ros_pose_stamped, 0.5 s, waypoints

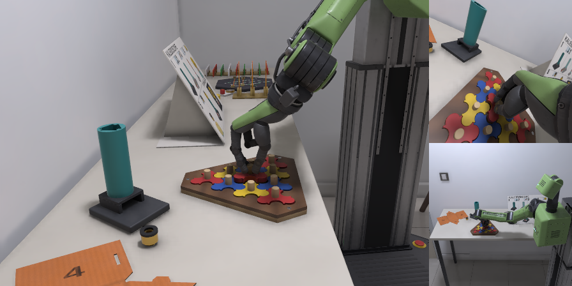R 430 -563 45, 2 -1 -100, -62 -79 -1, 5, tips 15 36 124, 25 55 126, 6 58 125, -10 42 58. Base. Camera 1094 -675 344, -94 6 -35, 8 100 -4
pose: {position: {x: 0.4297, y: -0.5634, z: 0.0446}, orientation: {x: 0.945, y: -0.326, z: 0.011, w: 0.001}}
gripper: {position: 0.0051}
thumb: {thumb_x: 0.0153, thumb_y: 0.0363, thumb_z: 0.1243}
index: {index_x: 0.0245, index_y: 0.0552, index_z: 0.1258}
middle: {middle_x: 0.0062, middle_y: 0.0576, middle_z: 0.1250}
ring: {ring_x: -0.0098, ring_y: 0.0420, ring_z: 0.0581}
base: {forward: 0.0000, left: 0.0000, turn_left: 0.000}

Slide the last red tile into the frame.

pose: {position: {x: 0.4300, y: -0.5630, z: 0.0403}, orientation: {x: 0.945, y: -0.326, z: 0.011, w: 0.000}}
gripper: {position: 0.0000}
thumb: {thumb_x: 0.0162, thumb_y: 0.0446, thumb_z: 0.1219}
index: {index_x: 0.0232, index_y: 0.0515, index_z: 0.1241}
middle: {middle_x: 0.0066, middle_y: 0.0538, middle_z: 0.1239}
ring: {ring_x: -0.0098, ring_y: 0.0419, ring_z: 0.0582}
